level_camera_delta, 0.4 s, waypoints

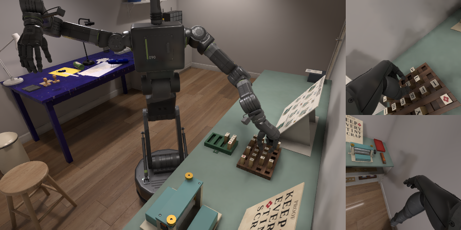R -499 242 798, 0 100 0, 13 0 -99, 96, tips 15 -12 123, 21 106 124, 4 106 125, -13 107 122, -28 104 102. L 393 639 734, 0 100 0, -82 0 57, 10, tips 15 -29 124, 15 -65 126, 6 -43 74, -10 -40 66, -22 -39 59. Base. Camera 722, -2 52 85, 100 3 0

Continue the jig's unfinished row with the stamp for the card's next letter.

R500500500 L499522500500500500499t500501500i499500500m500500501r500500500l500500500 B500500500
